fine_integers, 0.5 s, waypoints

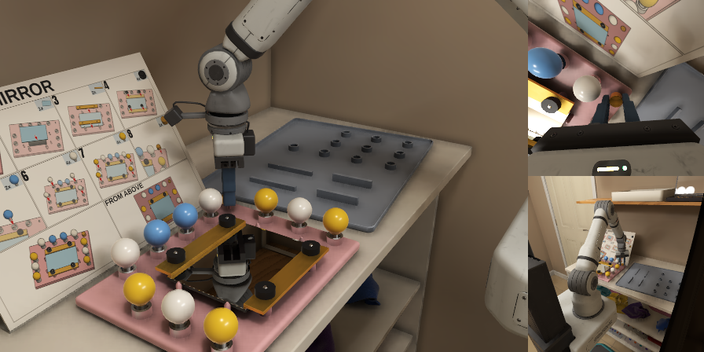R 608 167 46, 0 0 -100, 67 -75 0, 23. Base. Camera 59 841 475, 52 -74 -41, -82 -58 0
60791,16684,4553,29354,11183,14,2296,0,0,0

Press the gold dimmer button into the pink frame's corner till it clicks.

60791,16684,3353,29353,11183,18,0,-1,7,3
